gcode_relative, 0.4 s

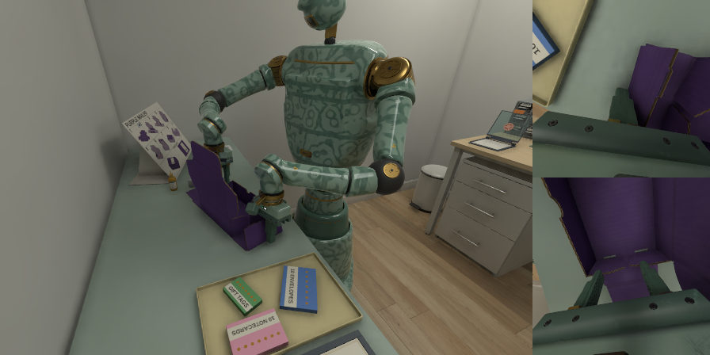R 481 -122 878, 0 0 -100, 100 0 0, 62. L 485 169 815, 8 7 -99, -1 -100 -8, 0. Base. Camera 865 596 1314, -58 -67 -46, -76 65 -1

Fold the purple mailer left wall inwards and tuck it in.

T1 G91 G1 X0.0 Y0.0 Z0.0 A0.0 B0.0 C0.0 S62.5
T2 G91 G1 X-0.3 Y-0.4 Z7.5
